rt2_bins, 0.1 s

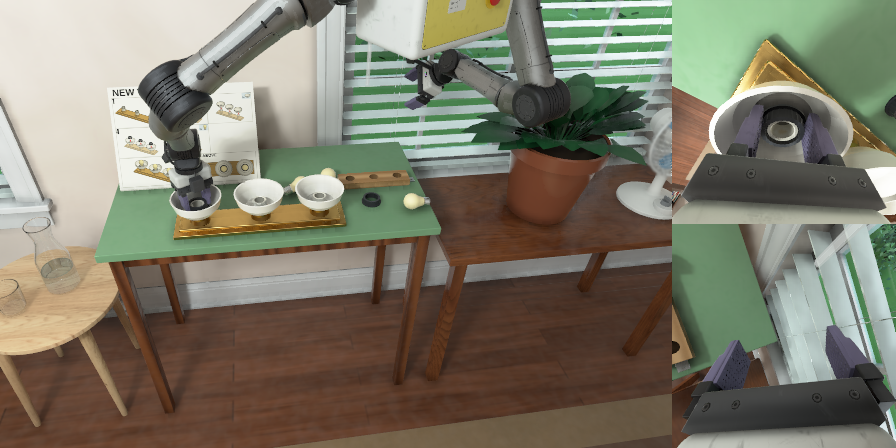R 268 -257 230, 72 19 -67, 64 -56 53, 94. L 341 467 81, 0 0 -100, -4 -100 0, 49. Base. Camera -715 850 874, 60 -50 -63, -63 -78 2

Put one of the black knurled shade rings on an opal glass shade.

0 128 128 128 128 128 128 0 128 128 128 128 128 124 82 128 128 128
